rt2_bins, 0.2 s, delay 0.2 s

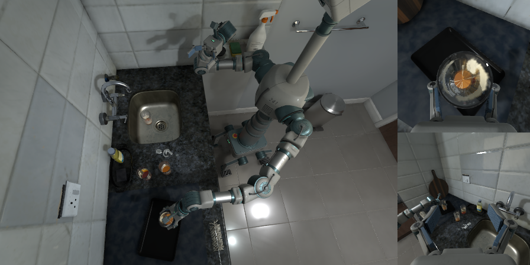R 469 -125 486, 83 55 -7, 55 -83 -5, 96. L 788 429 94, 66 17 -73, 25 -97 0, 63. Camera 664 432 1099, -15 -36 -92, -95 30 4

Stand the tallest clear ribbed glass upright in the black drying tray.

0 128 128 128 128 128 128 0 128 128 128 128 128 128 111
